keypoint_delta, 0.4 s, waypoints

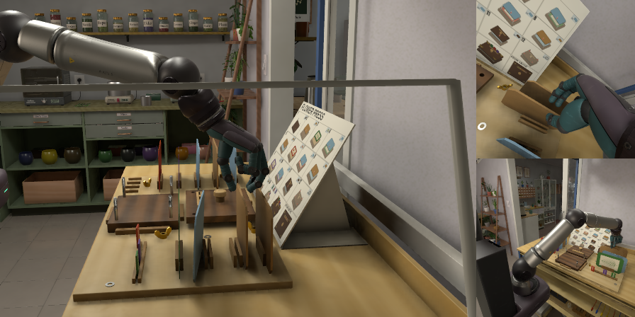R 4 268 928, 0 100 0, 100 0 9, 19, tips 15 30 124, 23 64 125, 6 65 125, -10 40 66, -21 39 60. Base. Camera 427, 0 23 97, 100 1 0

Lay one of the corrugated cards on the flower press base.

R500514503512500500489500498t501509498i499494499m500493499r500500500l500500500 B501501500
